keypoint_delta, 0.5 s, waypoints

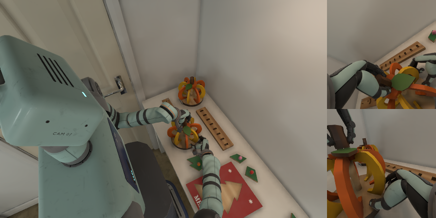R 85 906 436, -61 61 51, 64 -1 77, 27, tips 14 13 105, 13 67 105, 6 37 62. L 32 776 480, 0 100 -1, -71 0 -70, 24, tips 12 -22 105, 20 -57 105, 6 -58 106. Base. Camera 936, -8 80 59, 100 10 0

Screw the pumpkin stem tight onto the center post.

R499505501497501495503501502t492498500i498502500m500500499 L500501501504501539492501467t501487496i499507498m499508497 B500500500
